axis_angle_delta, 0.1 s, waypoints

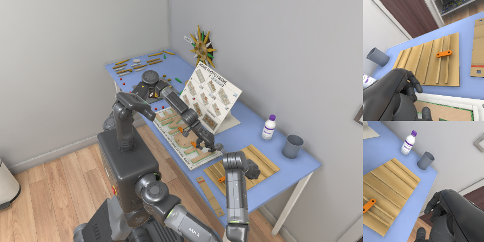R 403 -291 206, 0 0 -100, 100 7 0, 16, tips 17 25 106, 17 69 107, 6 44 74, -10 40 66, -22 40 59. L 427 8 75, -1 -1 -100, -59 81 0, 18, tips 17 -24 107, 17 -69 108, 6 -44 74, -10 -40 66, -22 -39 60. Base. Camera -142 -688 1068, 39 65 -66, 86 -51 0

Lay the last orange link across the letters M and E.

right position: 0.0 0.0 0.0; rotation: 0.95 0.28 -0.11 0.9; gripper: 1.7; thumb: 0.0 -0.1 0.1; index: 0.0 0.0 0.1; middle: 0.0 0.0 0.0; ring: 0.0 0.0 0.0; little: 0.0 0.0 0.0
left position: 0.0 -2.6 -0.1; rotation: -0.05 -0.05 -1.00 5.8; gripper: 1.7; thumb: 0.0 0.0 0.0; index: 0.0 0.0 0.0; middle: 0.0 0.0 0.0; ring: 0.0 0.0 0.0; little: 0.0 0.0 -0.1
base: 0.1 0.1 0.0
